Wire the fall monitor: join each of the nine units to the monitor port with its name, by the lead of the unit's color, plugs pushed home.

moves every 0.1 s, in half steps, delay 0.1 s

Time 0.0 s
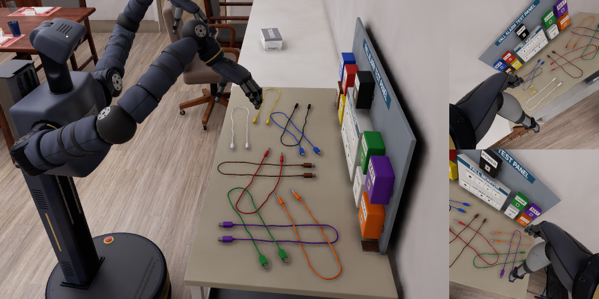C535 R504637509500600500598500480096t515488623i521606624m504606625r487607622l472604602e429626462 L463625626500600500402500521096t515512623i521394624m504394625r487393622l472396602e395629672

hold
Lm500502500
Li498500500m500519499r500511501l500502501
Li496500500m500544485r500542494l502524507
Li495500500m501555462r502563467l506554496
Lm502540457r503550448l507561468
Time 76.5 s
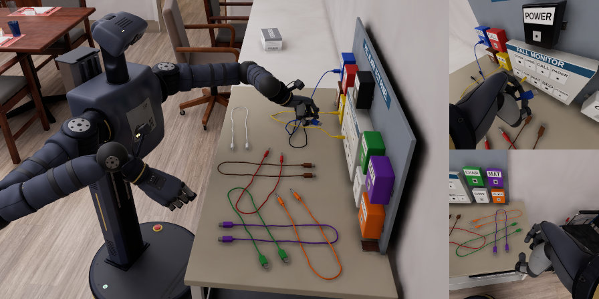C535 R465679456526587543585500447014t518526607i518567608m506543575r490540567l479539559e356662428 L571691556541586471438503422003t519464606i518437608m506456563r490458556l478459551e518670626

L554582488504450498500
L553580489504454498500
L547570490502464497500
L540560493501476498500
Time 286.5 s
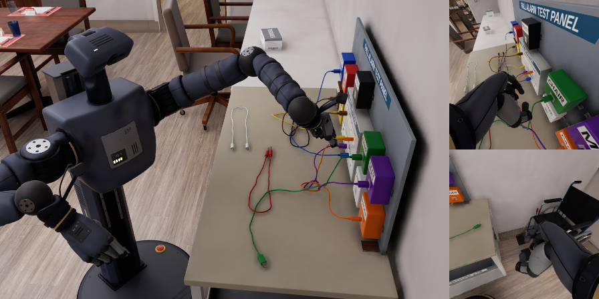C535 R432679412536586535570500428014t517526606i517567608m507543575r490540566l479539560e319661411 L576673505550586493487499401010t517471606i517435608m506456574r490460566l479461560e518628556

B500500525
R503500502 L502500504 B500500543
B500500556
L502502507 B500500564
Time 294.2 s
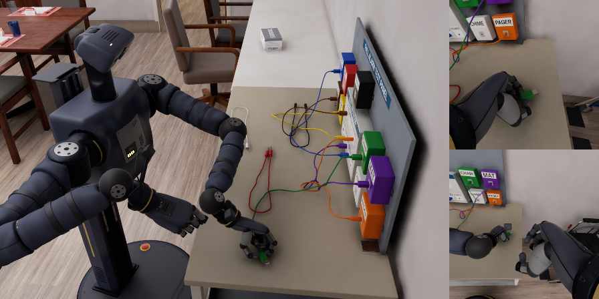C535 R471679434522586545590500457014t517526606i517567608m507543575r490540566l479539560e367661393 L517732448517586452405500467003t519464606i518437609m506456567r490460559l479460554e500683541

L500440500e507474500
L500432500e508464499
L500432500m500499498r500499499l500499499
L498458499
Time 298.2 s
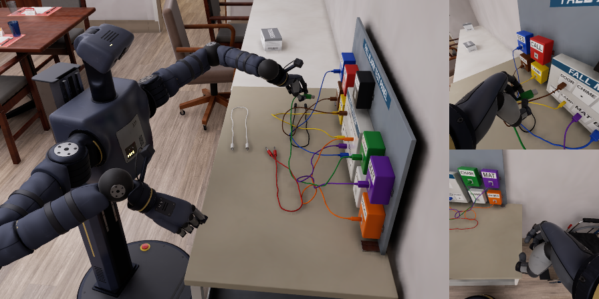C535 R471679434522586545590500457014t517526606i517567608m507543575r490540566l479539560e367661393 L571686597550586486463507407003t519464606i518437608m506455563r490457556l478458551e483653639

L575600506501482498500
L572604491501482498500
L566600485501486498500
L561590485501490498500e551528431
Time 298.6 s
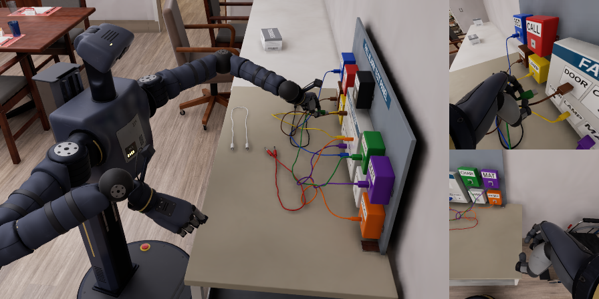C535 R471679434522586545590500457014t517526606i517567608m507543575r490540566l479539560e367661393 L587707600552585493475507403003t519464606i518437608m506455563r490457556l478458551e492658630

L550570487501494498500e539522442
L536550489
L520530493
L509516494
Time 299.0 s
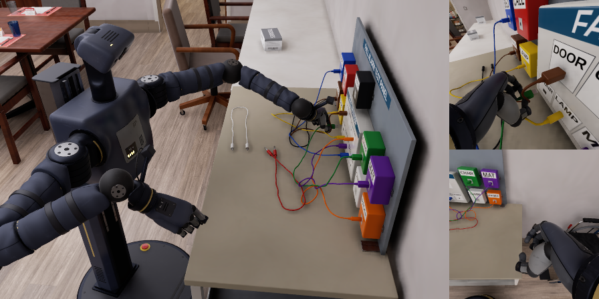C535 R471679434522586545590500457014t517526606i517567608m507543575r490540566l479539560e367661393 L597721598552585496479508403003t519464606i518437608m506455563r490457556l478458551e501663618

L504506495
L501502498
hold
hold
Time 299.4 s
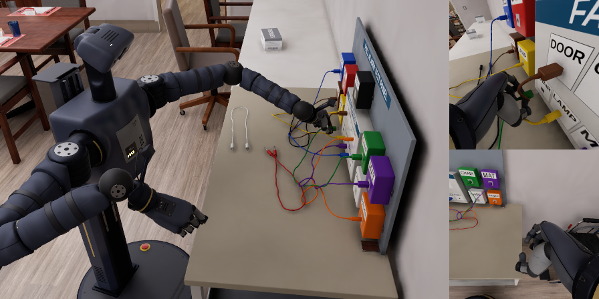C535 R471679434522586545590500457014t517526606i517567608m507543575r490540566l479539560e367661393 L598722598552585496479508403003t519464606i518437608m506455563r490457556l478458551e501664617

hold
L507500498499498502500
L516500495499498504500
L516500495499500504500
L512500497
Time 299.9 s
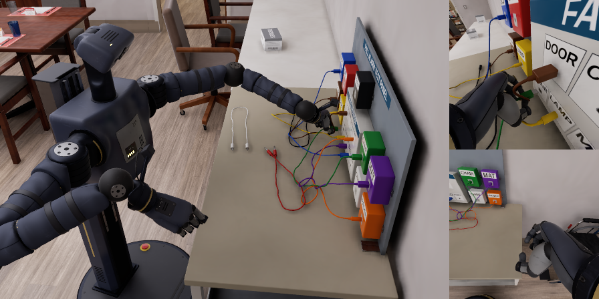C535 R471679434522586545590500457014t517526606i517567608m507543575r490540566l479539560e367661393 L600722597551586496479507402003t519464606i518437608m506455563r490457556l478458551e503665614

L508500499
L506500499
L506500499
L506500499
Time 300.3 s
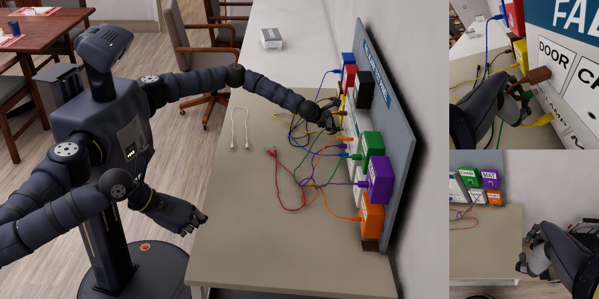C535 R471679434522586545590500457014t517526606i517567608m507543575r490540566l479539560e367661393 L602722597550586495479507402003t519464606i518437608m506455563r490457556l478458551e504665612

L506500499
L507500500
hold
hold
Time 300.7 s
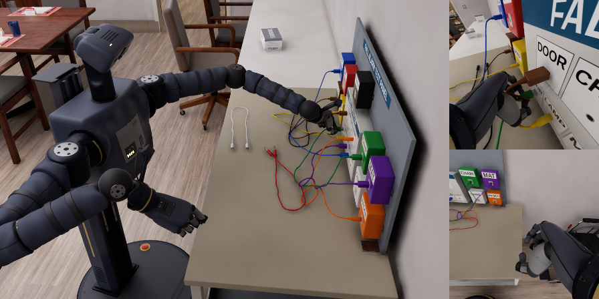C535 R471679434522586545590500457014t517526606i517567608m507543575r490540566l479539560e367661393 L602723597550586496479507402003t519464606i518437608m506455563r490457556l478458551e504665611

hold
L510498497
L515498496
L518500496
L518500496
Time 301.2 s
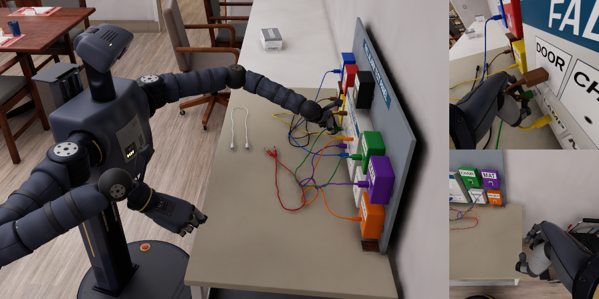C535 R471679434522586545590500457014t517526606i517567608m507543575r490540566l479539560e367661393 L603722597550586496479507402003t518464606i518436608m506455563r490457556l478458551e504666610

L519498494
L518500496
L518498496
L519498494
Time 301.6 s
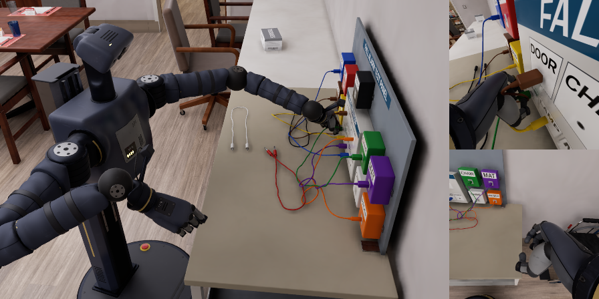C535 R471679434522586545590500457014t517526606i517567608m507543575r490540566l479539560e367661393 L605723597550586496480507402002t517462604i517435609m506455563r490457556l478458551e505666608

L518498496
hold
hold
L508498499
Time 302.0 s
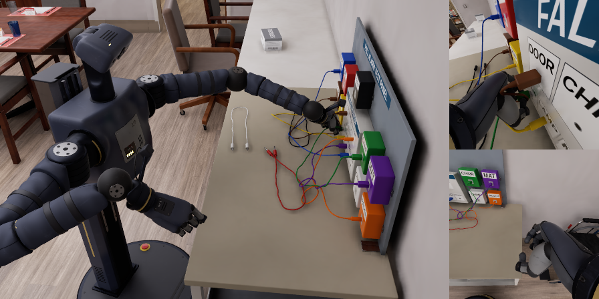C535 R471679434522586545590500457014t517526606i517567608m507543575r490540566l479539560e367661393 L606723596551586496480507402002t516462604i517435609m506455563r490457556l478458551e506667607

L502500501500500500500t507473479i509534473
L500500500t505479487i507530480m500501502r500501502l501501501
Lt502494498i503515493m500501506r500501503l501503503
Lt501506502i500503499m500503509r500502508l501502507
